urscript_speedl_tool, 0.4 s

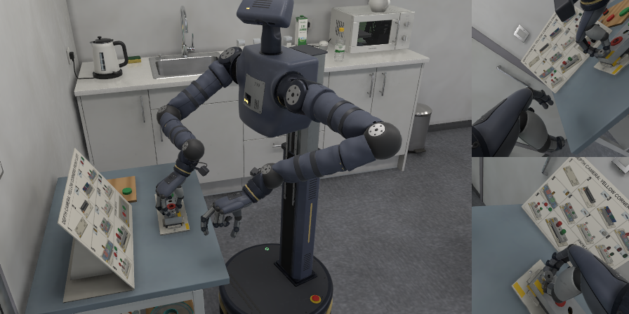R -230 833 1165, 0 100 -1, -84 0 -55, 14, tips 14 30 124, 25 59 125, 6 59 125, -10 40 58, -21 39 53. L -62 775 983, -25 94 -25, 95 29 13, 66, tips 15 -6 125, 24 -87 125, 7 -87 125, -10 -40 66, -21 -39 59. Base. Camera 897, -1 48 88, 100 2 0

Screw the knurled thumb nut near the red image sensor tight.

speedl(in_tool([0.000, 0.000, 0.000, 0.01, 0.00, 1.86]), a=5) # right
rq_move(254) # right
set_thumb([0.000, 0.000, 0.000]) # right
set_index([0.000, 0.000, 0.000]) # right
set_middle([0.000, 0.000, 0.000]) # right
set_ring([-0.002, 0.002, -0.001]) # right
set_little([0.000, 0.000, 0.000]) # right
speedl(in_tool([0.000, 0.000, 0.000, 0.00, 0.00, 0.00]), a=5) # left
rq_move(80) # left
set_thumb([0.000, 0.000, 0.000]) # left
set_index([0.000, 0.000, 0.000]) # left
set_middle([0.000, 0.000, 0.000]) # left
set_ring([0.000, 0.000, 0.000]) # left
set_little([0.000, 0.000, 0.000]) # left
set_base([0.000, 0.000, 0.000])
